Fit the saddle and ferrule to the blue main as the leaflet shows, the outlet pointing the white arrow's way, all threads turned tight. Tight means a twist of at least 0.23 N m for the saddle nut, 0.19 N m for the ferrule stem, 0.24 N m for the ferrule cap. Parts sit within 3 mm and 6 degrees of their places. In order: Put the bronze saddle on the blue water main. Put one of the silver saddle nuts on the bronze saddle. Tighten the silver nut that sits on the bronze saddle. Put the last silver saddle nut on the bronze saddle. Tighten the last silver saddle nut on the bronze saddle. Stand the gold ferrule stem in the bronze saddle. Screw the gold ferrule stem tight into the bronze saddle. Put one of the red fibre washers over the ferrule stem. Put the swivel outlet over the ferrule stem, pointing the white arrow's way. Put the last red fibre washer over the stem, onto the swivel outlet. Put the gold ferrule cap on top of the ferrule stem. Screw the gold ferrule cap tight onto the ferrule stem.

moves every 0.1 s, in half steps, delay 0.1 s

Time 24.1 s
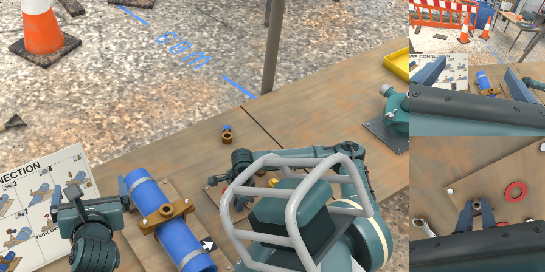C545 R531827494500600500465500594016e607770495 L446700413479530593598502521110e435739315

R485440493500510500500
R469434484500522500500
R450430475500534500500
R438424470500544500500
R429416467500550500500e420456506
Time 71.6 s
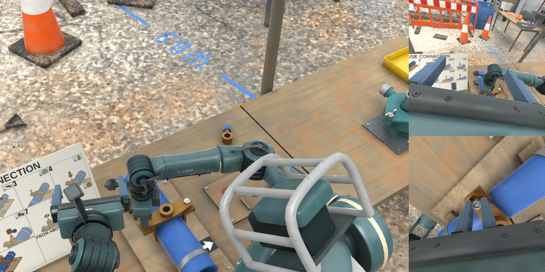C545 R464798457499600499515501599016e538749473 L446700412479530593598502521110e435739315

R498500502500608502500
R498500502500608502500
R498500502498612500500e498506498
R498500502498610500500
R498500502500610502500
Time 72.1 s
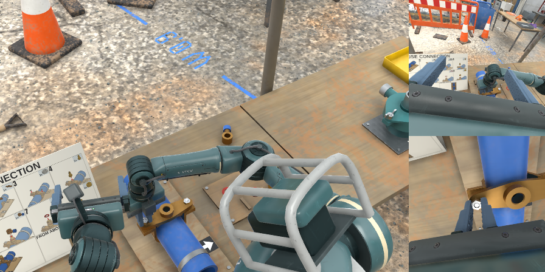C545 R464798457499600499593501537016e537750473 L446700412479530593598502521110e435739315

R498500502500612502500
R498500502498602502500
R500500502500564502500
R500500502500522500500
hold
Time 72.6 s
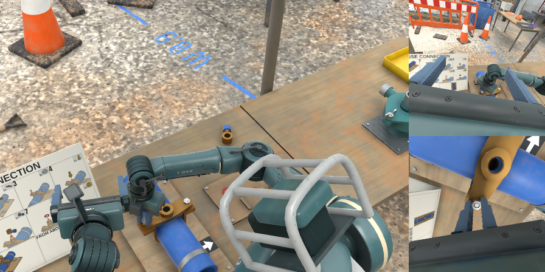C545 R464798457499600500591501458016e537750473 L446700412479530593598502521110e435739315

hold
R500500502500454500511
R500500502502408500500
R500500502502394500500
R500500500502392500500
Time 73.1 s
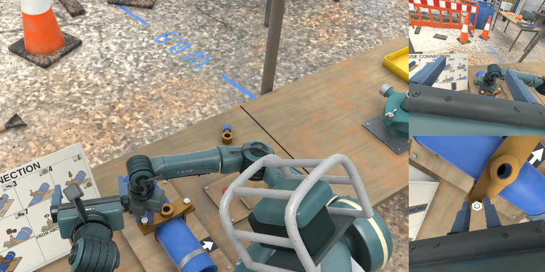C545 R464798457499600500600501501027e538749473 L446700413479530593598502521110e435739315

R500500498500390500500
R498500498500390500500
R498500500500390500500
R500500500502392500500
R500500500502392500500
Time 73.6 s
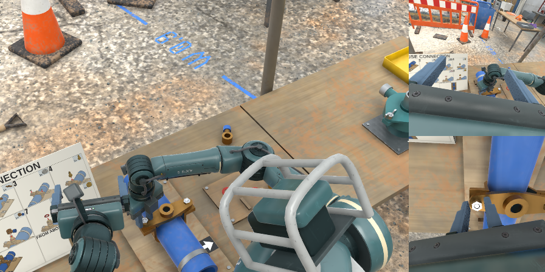C545 R463798457499600499550501586027e538749473 L446700412479530593598502521110e435739315

R500500500502392500500
R500500500500390500500
R500500500500390500500
R500500500502392500500
R500500500502392500500
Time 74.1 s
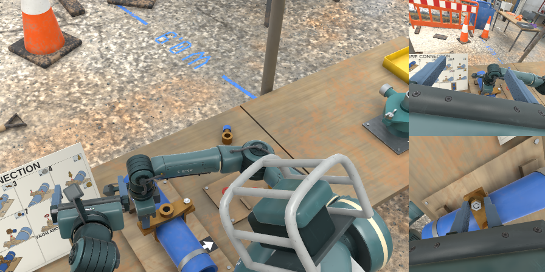C545 R463798457499600499451501587027e538749473 L446700412479530593598502521110e435739315

R500498500500392500500
R500500500500392500500
R500500500502392500500
R500500500502390500500
R500500500502390500500
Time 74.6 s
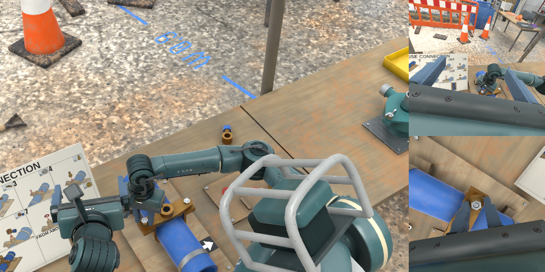C545 R463798457499600499400499503027e537749473 L446700413479530593598502521110e435739315

R500500500502398500500
R500500500500432500500
R500500500500476500485
R500500500500536500500
R500500500500586500500
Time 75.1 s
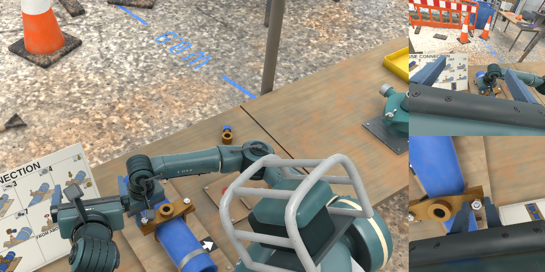C545 R463798457499600499415499448019e537749473 L446700412479530593598502521110e435739315

R500500500498608500500
R500500500498612500500e498508500
R500500500498610500494
R498500500498610500500
R498500500498610500500
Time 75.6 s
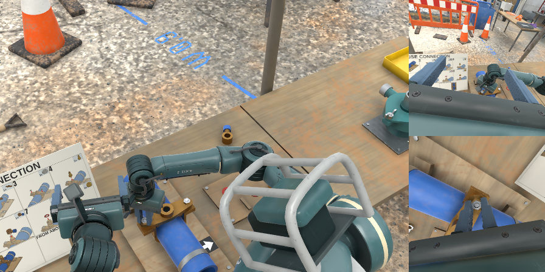C545 R464798457499600499411500545016e537750473 L446700412479530593598502521110e435739315

R498500500500610502500
R498500500500610502500
R498500500498610502500
R496500500498610502500
R496500500500610502500
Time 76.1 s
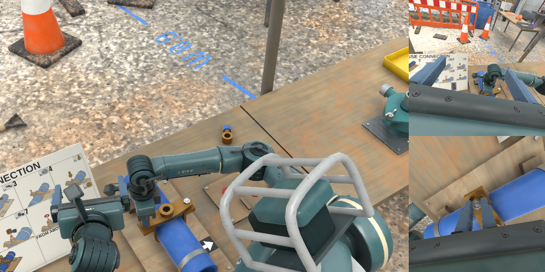C545 R464798457499600499495501600016e538750473 L446700412479530593598502521110e435739315

R496500502500608500500
R496500502498610500500
R496500502500612502500
R498500502500612502500
R498500502500610502500
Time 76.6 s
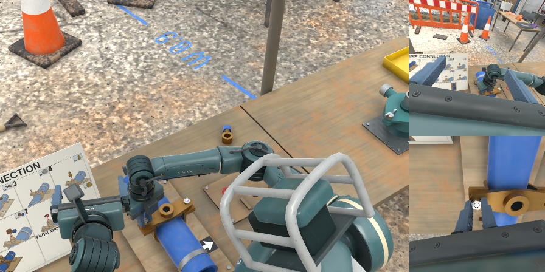C545 R464798457499600499583501555016e537750473 L446700412479530593598502521110e435739315

R498500504500612502500
R498500504500612502500
R498500504500604502500
R498500504500562502500
R500500504500522502500
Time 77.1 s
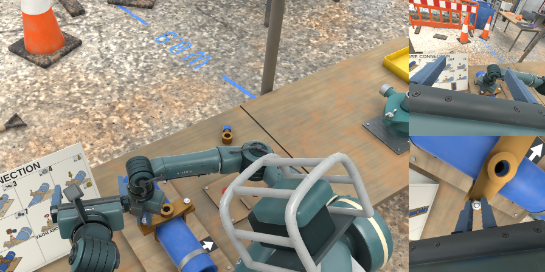C545 R464798457499600500592500462016e537749473 L446700412479530593598502521110e435739315

hold
R500500504500500500500
hold
hold
R500500504500454500511
R500500504502408500500
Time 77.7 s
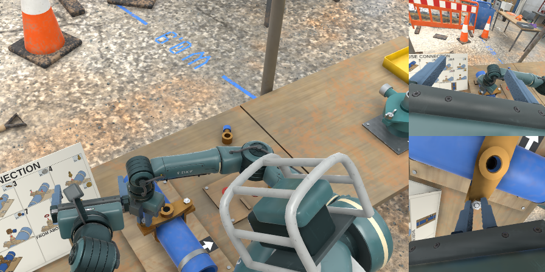C545 R464798457499600499592500462016e537749473 L446700412479530593598502521110e435739315

R500500502502390500500
R500500500500390500500
R500500500500392500500
R500500500502392500500
R500500500502392500500
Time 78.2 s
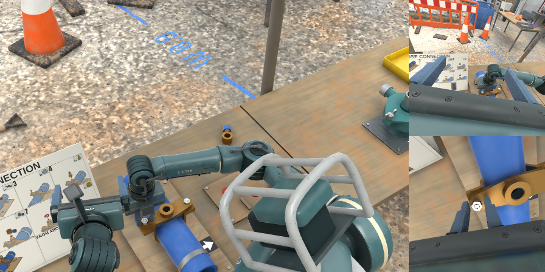C545 R464798457499600499581501559027e538749473 L446700413479530593598502521110e435739315

R500500500500390500500e498508500
R500500500500390500500
R500502500502392500500
R500500500502392500500
R500498498500392500500
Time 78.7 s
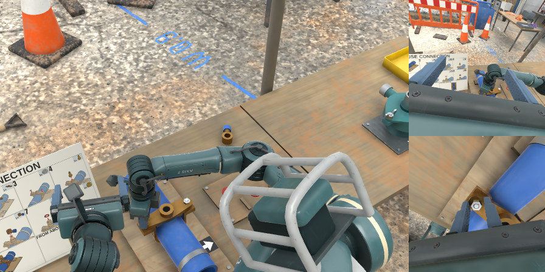C545 R464798457499600499491501600027e538750473 L446700412479530593598502521110e435739315

R500500500500390500500
R500500500502392500500
R500500500502392500500
R500500500502392500500
R500500500500392500500
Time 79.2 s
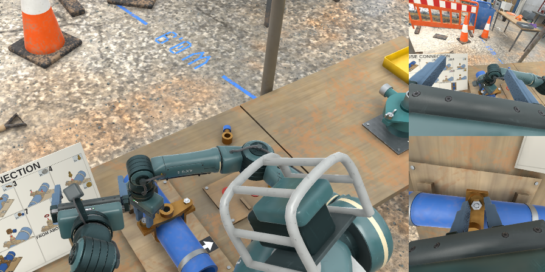C545 R464798457499600499410500543027e537749473 L446700412479530593598502521110e435739315

R500500500500390500500
R500500500502392500500
R500500500502400500500
R500500500500430500500
R500500500500476500485
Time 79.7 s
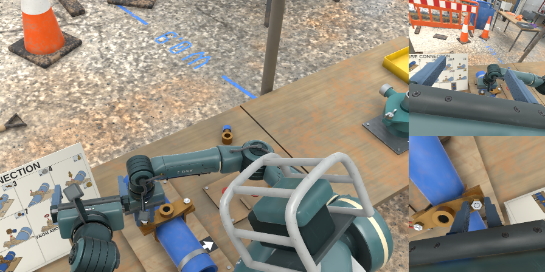C545 R464798457499600499414499450027e537749473 L446700412479530593598502521110e435739315

R500500500500536500500
R500500500500586500500
R500500500498606500500
R500500500498610500500
R500500500498612500500e498508500
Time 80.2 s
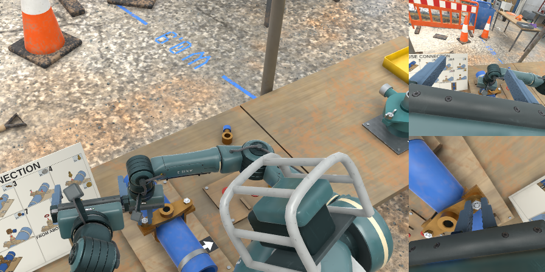C545 R464798457499600499400499504017e538749473 L446700412479530593598502521110e435739315

R498500500498610500494
R498500500498610502500
R498500500500610502500
R498500500500608500500
R498500500500608500500
